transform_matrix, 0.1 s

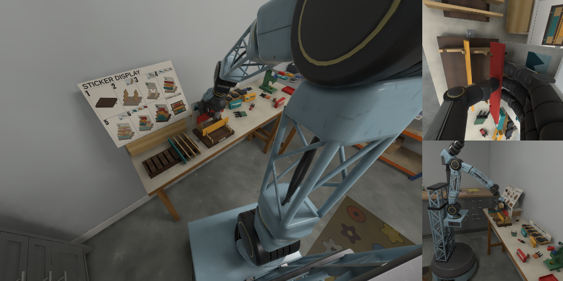R 637 22 1014, 37 15 -92, 85 34 40, 0, tips 0 1 169, 30 23 179, 0 24 179, -30 25 179. Base. Camera 17 182 1509, 65 -18 -74, -27 -96 0
matrix: -0.368 0.851 0.374 0.637 0.930 0.338 0.148 0.022 -0.001 0.402 -0.916 1.014; gripper: 0.000; thumb: 0.000 0.001 0.169; index: 0.030 0.023 0.179; middle: 0.000 0.024 0.179; ring: -0.030 0.025 0.179
base: 0.000 0.000 0.000

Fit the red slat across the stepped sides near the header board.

matrix: -0.361 0.846 0.392 0.635 0.932 0.330 0.148 0.021 -0.004 0.419 -0.908 1.009; thumb: 0.000 0.005 0.166; index: 0.030 0.020 0.178; middle: 0.000 0.021 0.178; ring: -0.030 0.021 0.178
